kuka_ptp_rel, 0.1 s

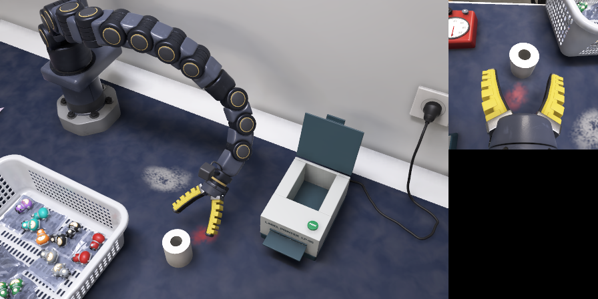R joints 25 27 -20 13 -48 27 -43, 463 -200 75, -17 -85 -50, -98 19 1, 68. Camera 827 -651 955, -34 56 -76, 87 48 -4

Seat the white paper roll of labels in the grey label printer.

PTP_REL {A1 0.64, A2 0.42, A3 0.25, A4 -0.04, A5 -1.44, A6 -0.22, A7 0.56}
GRIP(66.5)
